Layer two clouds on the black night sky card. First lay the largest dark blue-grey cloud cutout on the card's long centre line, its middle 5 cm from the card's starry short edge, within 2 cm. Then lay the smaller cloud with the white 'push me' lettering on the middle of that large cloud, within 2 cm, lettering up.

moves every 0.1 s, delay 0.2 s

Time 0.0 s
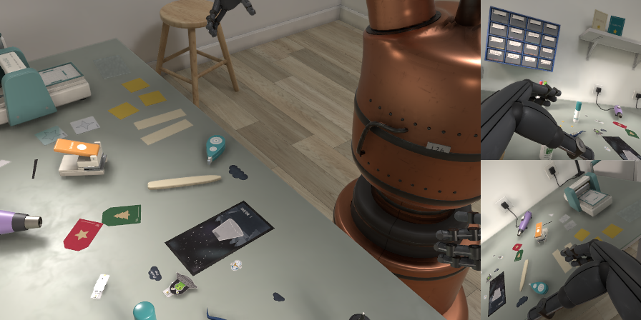C539 R495606504506536407408539509080t513490603i518589604m503590605r489590602e534508543 L569612356418534546557536574080t513510603i518411604m503411605r489410602e657549383

hold
Rt506503501i500503499m500501500
Rt531522501i501508497m500508499r500503499
Rt549548489i503521488m500519496r499511496
Rt544570472i504527481m500530487r497524487
Rt511576460i504523481m500529483r496526483
Rt489555468i502514486m500516489
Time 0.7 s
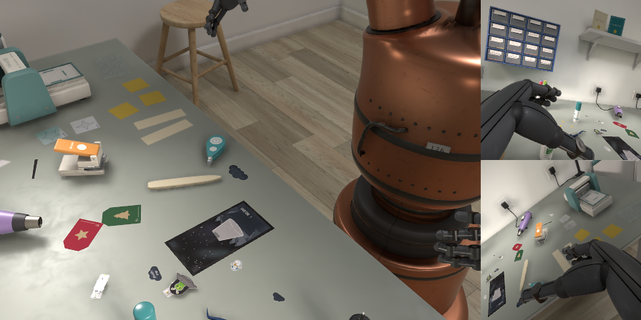C539 R495606504506536407408539509072t552518601i519602598m503603603r489597600e534508543 L569612357418534546557536574080t513510603i518411604m503411605r489410602e657549383

Ri501503497m501508493r499507493
Rt490510495i501502498m501502498
Rt494500503i501494506m500482512r500491508
Rt492492511i502484512m500433513r502452517
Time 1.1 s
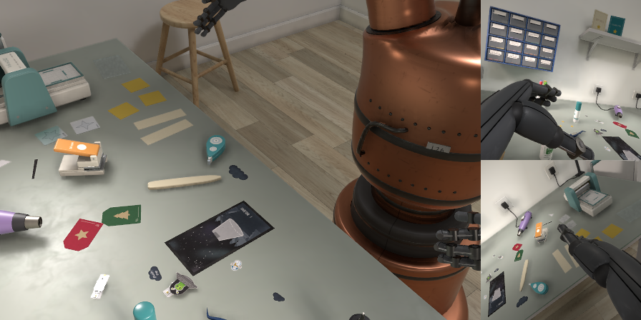C539 R495606504506536407408539509026t552583565i522618585m504625589r486618585e534508543 L569612357418534546557536574080t513510603i518411604m503411605r489410602e657549383

Rt485486513i502478516m501411481r505419495
Rt480485511i502486509m501431451r506425460
Ri500491505m501470452r504459449
Rt491495501i500493503
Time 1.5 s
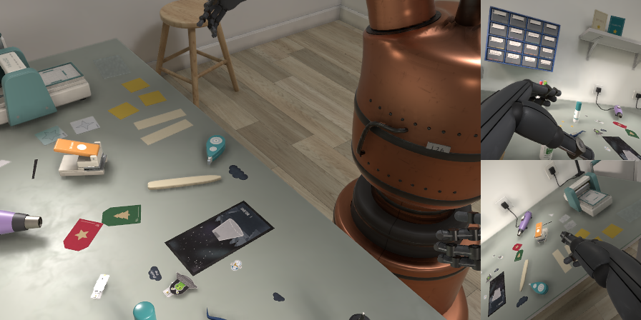C539 R495606504506536407408539509000t540575577i524601598m504547592r490554596e534508543 L569612357418534546557536574080t513510603i518411604m503411605r489410602e657549383

Rt498497500m500500493
Rt500498500r500500496
R500501498501499501500t500498500
R499502495502498502500
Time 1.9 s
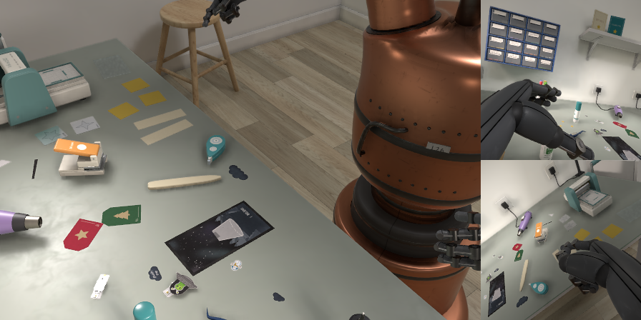C539 R495606504506536407408539509000t528567579i525593602m505534554r492532551e534508543 L569612357418534546557536574080t513510603i518411604m503411605r489410602e657549383

R499505490504496504500
R499509485507493507500
R498512480510491509500
R498513477511490510500
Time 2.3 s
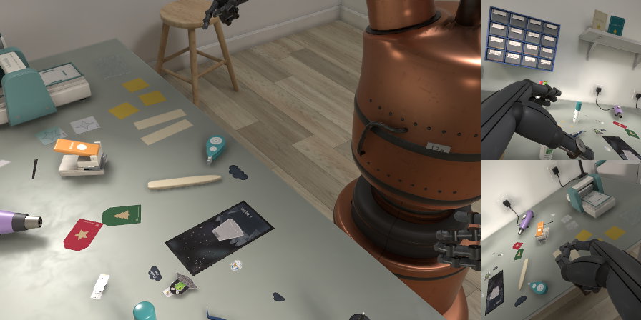C539 R495608500508540409406534507000t528566579i525592602m505534553r492531549e532509542 L569612356418534546557536574080t513510603i518411604m503411605r489410602e657549383

R499514476512490510500
R500514475512489510500
R501514475511489511500
R501514476511490511500
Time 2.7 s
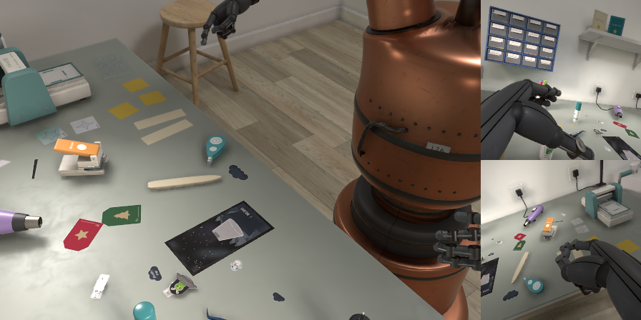C539 R494615489515559421402517494000t528566579i525592602m505534553r492531549e527512540 L569612356418534546557536574080t513510603i518411604m503411605r489410602e657549383

R502514477512490511500
R504514476512489511500
R504515476512489511500
R504515476512489511500
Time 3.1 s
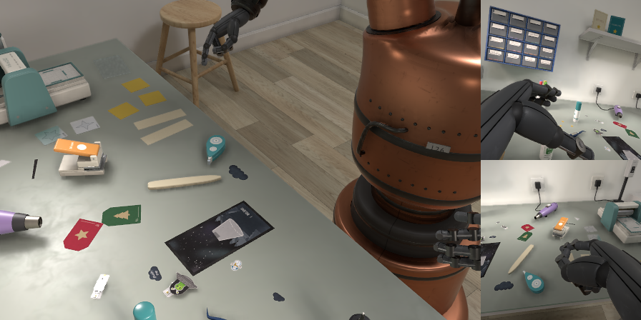C539 R495621480516572432402505483000t528566579i525592602m505534553r492531549e521516535 L569612357418534546557536574080t513510603i518411604m503411605r489410602e657549383

R505515477512490510500
R506515478512490510500
R507516478511489511500
R508517478511489511500
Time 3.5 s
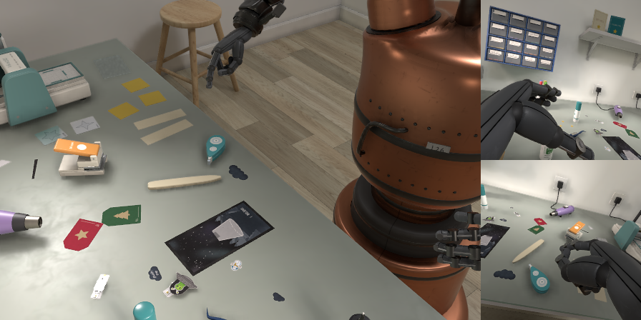C539 R497628470513585449406495467000t528566579i525592602m505534553r492531549e514520526 L568612356418534546557536574080t513510603i518411604m503411605r489410602e657549383

R508517478512489511500
R508517478512489511500
R509518480512490511500
R510520482512490511500
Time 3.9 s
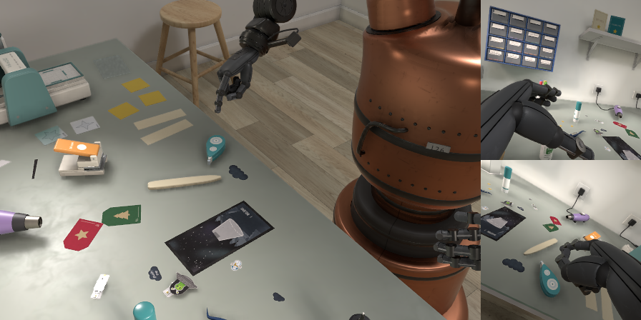C539 R501636460506594466414487450000t528566579i525592602m505534553r492531549e509526512 L568612356418534546557536574080t513510603i518411604m503411605r489410602e657549383

R509520484511490510500
R508519487510491509500
R507515490508493507500
R505510494505495505500
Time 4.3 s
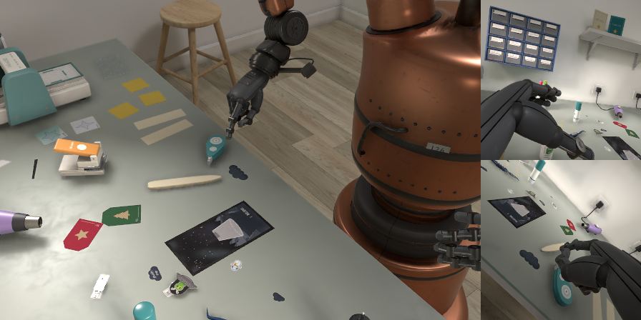C539 R504645453494598483426484435000t528566579i525592602m505534553r492531549e506534497 L569612356418534546557536574080t513510603i518411604m503411605r489410602e657549383

R502505498502497503500
R501502500
hold
hold
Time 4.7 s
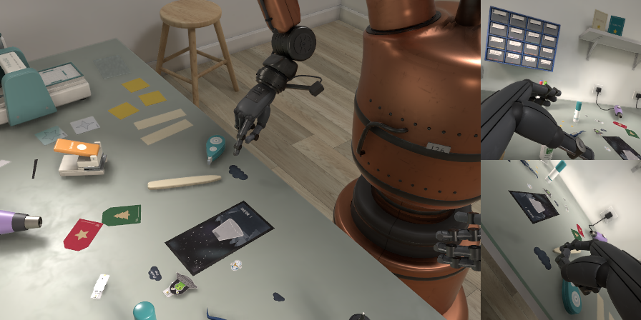C539 R506650451489599489431484429000t528566579i525592602m505534553r492531549e506537492 L569612356418534546557536574080t513510603i518411604m503411605r489410602e657549383

R500503499
R500508498
R500516498
R499520498
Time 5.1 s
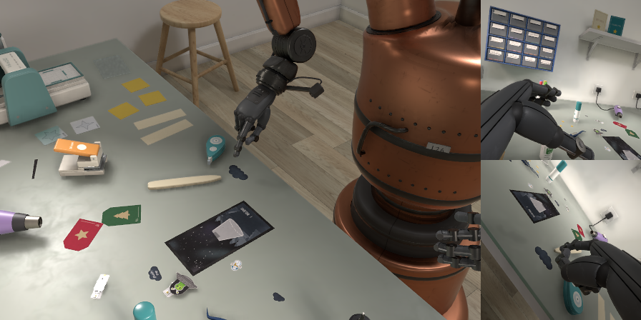C539 R506651450489599489431484429000t528566579i525592602m505534553r492531549e505538491 L569612356418534546557536574080t513510603i518411604m503411605r489410602e657549383

R500518499
R500513500
R500509500
R500506500
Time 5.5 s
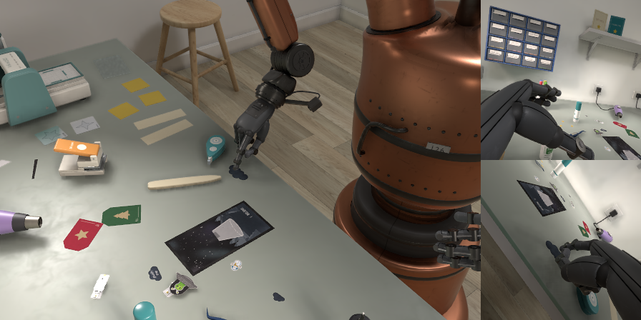C539 R506659450489599489431484429000t528566579i525592602m505534553r492531549e503546489 L568612356418534546557536574080t513510603i518411604m503411605r489410602e657549383

R501503500
hold
R500500500501500499500i499499500
hold
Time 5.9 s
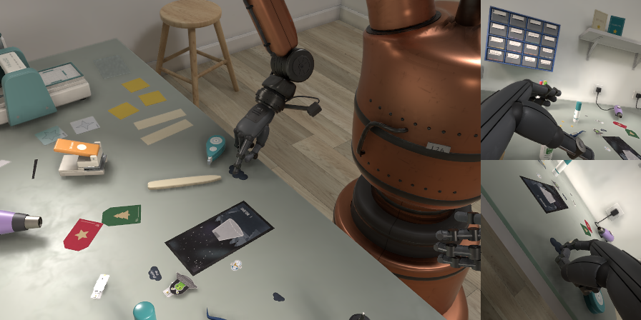C539 R506661450489599488431484430000t528566579i525593602m505534553r492531549e502548488 L569612356418534546557536574080t513510603i518411604m503411605r489410602e657549383

hold
R501501500i500498501
R502503501
R504504502
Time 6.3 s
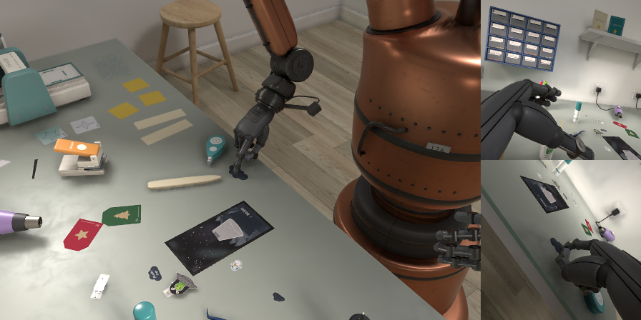C539 R506661450489599489431485429000t528566579i524593601m505534553r492531549e503548488 L569612356418534546557536574080t513510603i518411604m503411605r489410602e657549383

R507503503
R510502504i500495502
R510501504
R507501503i500493503
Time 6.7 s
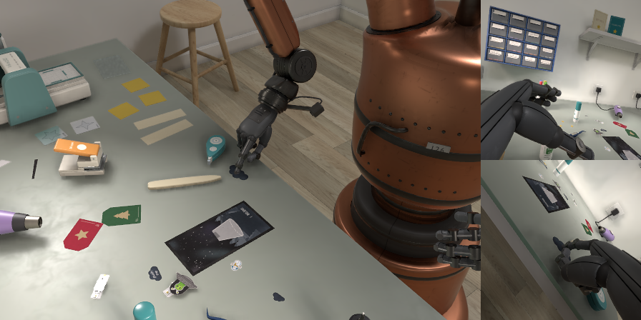C539 R509661451489599489431484430000t528566579i524596600m505534553r492531549e502549488 L569612356418534546557536574080t513510603i518411604m503411605r489410602e657549383

R504502502i500492503
hold
Ri501492503
R502502501501499499500i501491503
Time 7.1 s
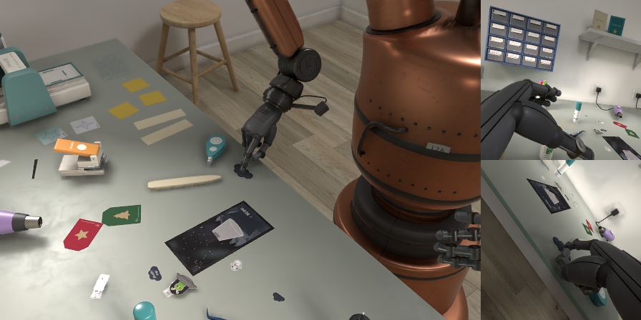C539 R510661451489599488431484430000t528566579i524596601m505534553r492531549e502550488 L569612356418534546557536574080t513510603i518411604m503411605r489410602e657549383

hold
Ri500490503
R502502501i500489503
R504502503
R506502504
R507502505i500490503
R506502505
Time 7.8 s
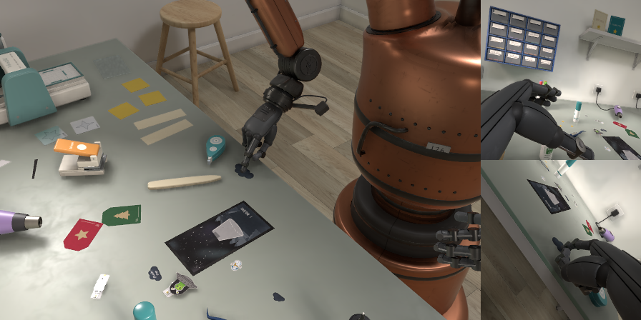C539 R511661452489599488431484429000t528566579i524593601m505534553r492531549e502550488 L569612356418534546557536574080t513510603i518411604m503411605r489410602e657549383

R505502504i500489504
R505502504
R505502504
R505502504i499490503
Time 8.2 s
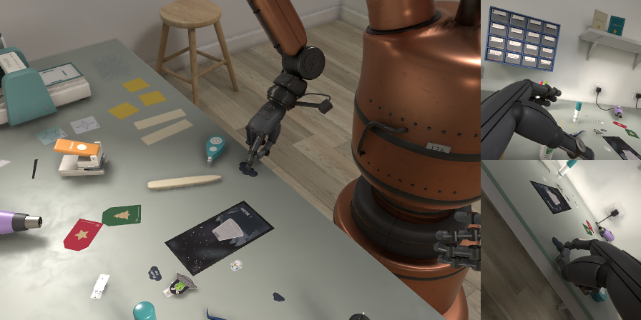C539 R512661453489599488431484429000t528566579i525592602m505534553r492531549e502551488 L569612356418534546557536574080t513510603i518411604m503411605r489410602e657549383

R505501504
R505501504
R504501503i499492502
R503500503i499493502
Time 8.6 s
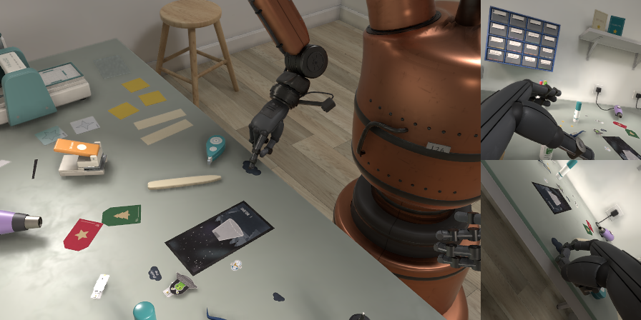C539 R514660454489599488431484429000t528566579i525590603m505534553r492531549e502551488 L569612356418534546557536574080t513510603i518411604m503411605r489410602e657549383

Ri499494502
R501500501
R500499501
R500498501
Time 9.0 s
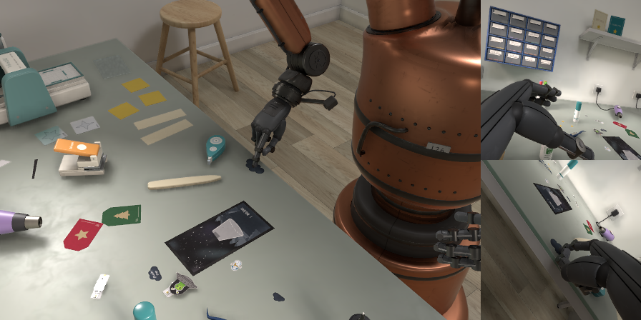C539 R515660455489599489431484429000t528566579i524589603m505534553r492531549e502551488 L569612356418534546557536574080t513510603i518411604m503411605r489410602e657549383

R500498501i499496501
R500496500
R501492500500500500500i499499500
R501488500i501506498
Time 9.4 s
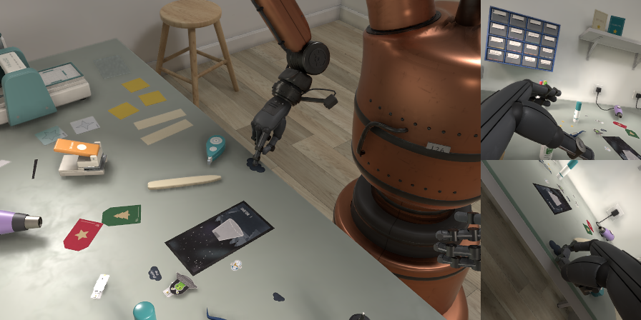C539 R515659455489599489431485429000t528566579i523585605m505534553r492531549e502549488 L569612356418534546557536574080t513510603i518411604m503411605r489410602e657549383

R500485500i501508498
R500485500i501507498
R500491500
R500497500
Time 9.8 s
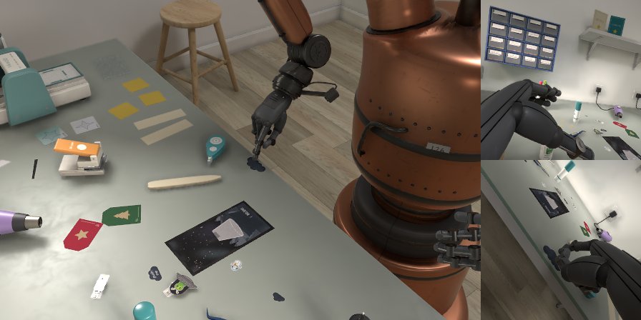C539 R515653455489599489431485429000t528566579i524591603m505534553r492531549e504543489 L569612356418534546557536574080t513510603i518411604m503411605r489410602e657549383

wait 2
Rt500498502
Rt499487513i497499500m500500502
Rt494461526i492498501m500501504r500501502
Rt488438524i492497502m500502507r500501503
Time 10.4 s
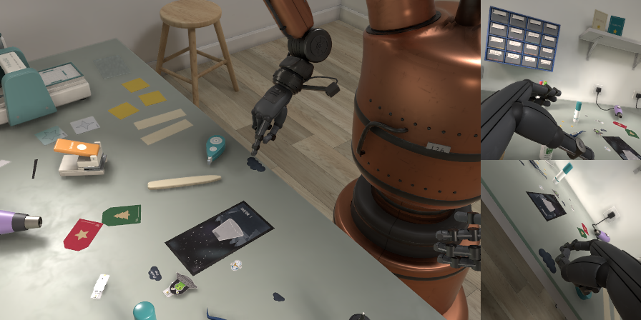C539 R515652455489599489431485429000t528565580i524592602m505534553r492531549e504542490 L569612356418534546557536574080t513510603i518411604m503411605r489410602e657549383

Rt489442514i493497502m501502506r500502505
Rt490457501i495498501r500502505
Rt494477496m500501503
Rm500501502
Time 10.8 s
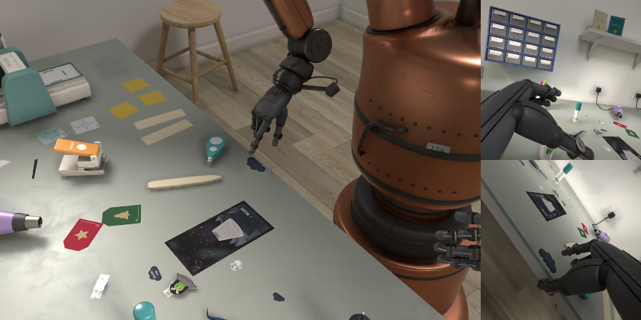C539 R515652455489599489431485429044t517506607i515590604m505535560r492533553e504542490 L569612356418534546557536574080t513510603i518411604m503411605r489410602e657549383

hold
R500500500499500501500t500513500i500489501
R500501499497500503500t500511501i500488501
R499503499495500505500t500513500i500488500
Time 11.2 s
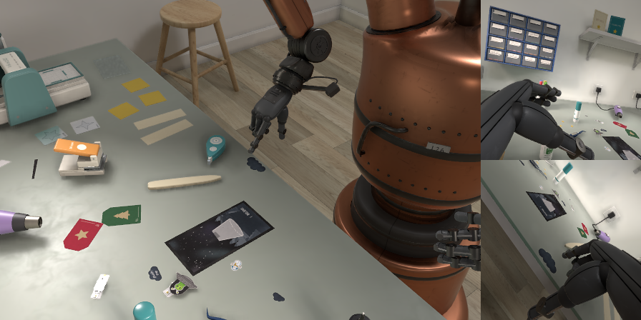C539 R515652455489599489431484429059t513491604i513588604m505536562r492534556e504543489 L569612356418534546557536574080t513510603i518411604m503411605r489410602e657549383

R498505498492500508500t500505500i500496500
R499507496488500511500t500510500i500490500m500500499r500500499
R499508496487500513500t500505500i500494500m499500500
R499509496486500513500t500512500i500488500m500500499
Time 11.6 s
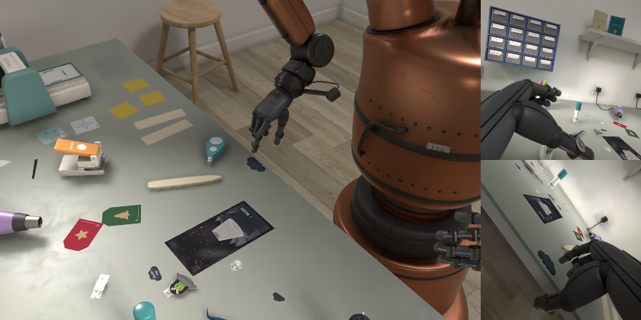C539 R514654453480596479433471431038t513505605i513575605m505536562r492534556e501554489 L569612356418534546557536574080t513510603i518411604m503411605r489410602e657549383

R499509495486500514500t499500500i499500500m500500501
R499509496486500514500t500499500i500502500r500500501
R499509496486499513500t500496500i500504500e501545510
R499509496486499513500e502545517
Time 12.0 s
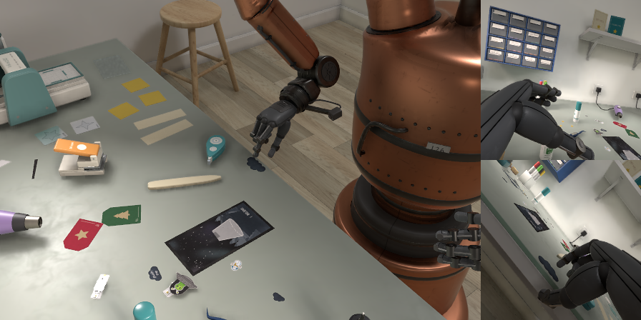C539 R513658451459581458443442442028t512511605i512568605m505536563r492534555e500574487 L569612356418534546557536574080t513510603i518411604m503411605r489410602e657549383

R499509496486500513500e504543519
R500509496488500511500e505537519
R500507497491500508500m500500499e505528519
R499505498495500505500e503517516
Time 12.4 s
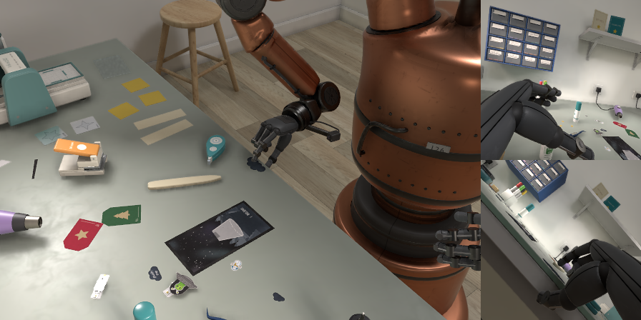C539 R512662448446562443457422455031t513509605i513569605m505536563r492534556e502593495 L569612356418534546557536574080t513510603i518411604m503411605r489410602e657549383

R498504498498500503500e502510511
R498504498e501506507
hold
hold
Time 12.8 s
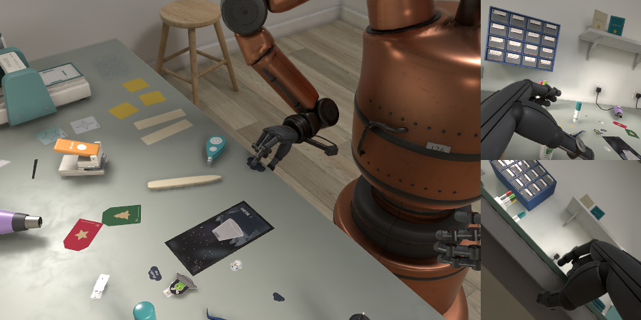C539 R512664447442556441461417459031t513509605i513569605m505537562r492534556e503599501 L569612356418534546557536574080t513510603i518411604m503411605r489410602e657549383

hold
R500500501
R500502501
R501503501
R502502501
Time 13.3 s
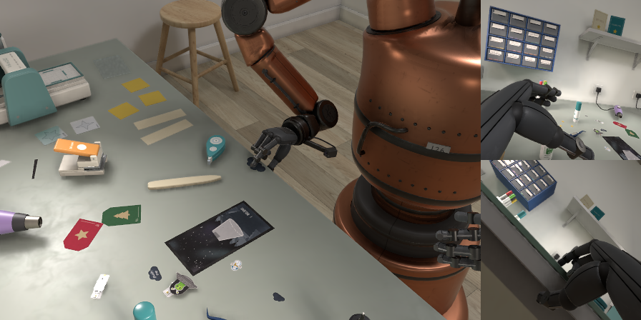C539 R512664447443556441461417459031t513509605i513569605m505537562r492534556e503599501 L569612356418534546557536574080t513510603i518411604m503411605r489410602e657549383

R502500501
R503500502
R504500503i500498500
R504500503
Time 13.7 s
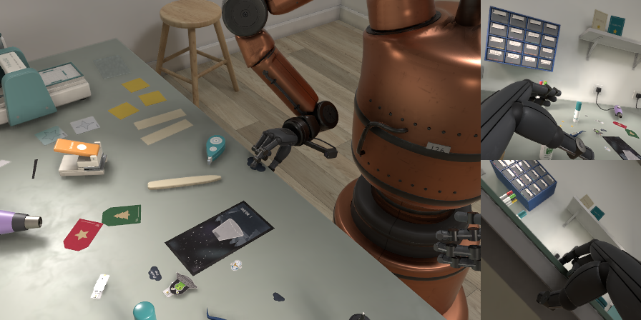C539 R512664448443556441461417459032t513509605i512571605m505537562r492534556e503600501 L569612356418534546557536574080t513510603i518411604m503411605r489410602e657549383

R504501503i500497500
R503501503
R503500502
R503500502i501496500
